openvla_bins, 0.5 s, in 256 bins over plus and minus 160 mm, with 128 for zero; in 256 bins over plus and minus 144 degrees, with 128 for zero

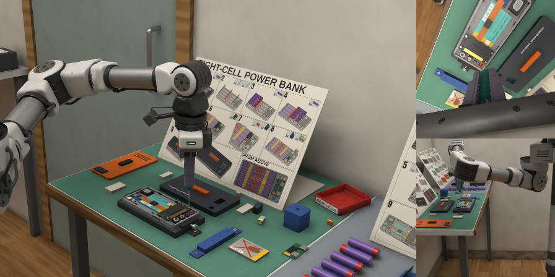R -41 87 1141, -3 92 38, -7 -38 92, 14. Base. Camera 1466, 3 -92 -38

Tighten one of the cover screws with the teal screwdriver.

129 128 128 126 179 149 0 128 128 128
